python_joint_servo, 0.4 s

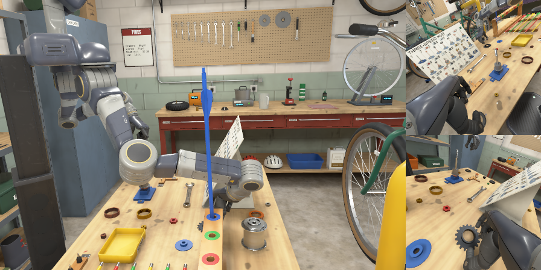R joints 82 53 -78 51 89 -98 -91, 326 -444 894, -31 14 -94, 41 91 0, 32, tips 15 15 108, 16 79 108, 6 44 74, -10 40 66, -22 39 60. L joints 82 48 -96 116 80 -77 -26, 323 136 1016, -23 -12 -96, -45 89 0, 27, tips 17 -18 106, 16 -76 108, 6 -43 74, -10 -40 66, -21 -39 60. Torso joints 710. Base. Camera -156 -1100 1393, 55 79 -26, 82 -58 -3
right.servo_j([1.436, 0.929, -1.366, 0.895, 1.560, -1.708, -1.594])
right.gripper.move(0.032)
right.move_thumb(0.015, 0.015, 0.108)
right.move_index(0.016, 0.079, 0.108)
right.move_middle(0.006, 0.044, 0.074)
right.move_ring(-0.010, 0.040, 0.066)
right.move_little(-0.022, 0.039, 0.060)
left.servo_j([1.423, 0.845, -1.676, 2.027, 1.396, -1.338, -0.452])
left.gripper.move(0.027)
left.move_thumb(0.017, -0.018, 0.106)
left.move_index(0.016, -0.076, 0.108)
left.move_middle(0.006, -0.043, 0.074)
left.move_ring(-0.010, -0.040, 0.066)
left.move_little(-0.021, -0.039, 0.060)
torso.move(0.710)
base.move(0.000, 0.000, 0.000)

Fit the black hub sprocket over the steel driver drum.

right.servo_j([1.448, 0.907, -1.377, 0.916, 1.545, -1.691, -1.587])
right.move_index(0.015, 0.079, 0.108)
right.move_ring(-0.010, 0.041, 0.066)
right.move_little(-0.021, 0.039, 0.060)
left.servo_j([1.420, 0.846, -1.676, 2.027, 1.394, -1.339, -0.449])
left.move_thumb(0.016, -0.017, 0.106)
